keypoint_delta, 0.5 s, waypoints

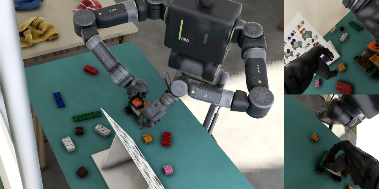R 77 1271 1306, 0 100 0, 82 -1 57, 26, tips 15 26 124, 24 67 125, 6 67 125, -10 43 56, -22 41 51. L 131 1239 1123, 0 100 0, 92 0 40, 45, tips 15 -17 124, 24 -76 125, 6 -77 125, -10 -40 66, -22 -39 60. Base. Camera 1341, 6 69 72, 100 -8 0

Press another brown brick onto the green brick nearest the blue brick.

R499505500512499508488499491t500508498i499496499m501496499r499500500l500501500 L500500500496499498504499502t500500500i500500500m500500500r500500500l501500499
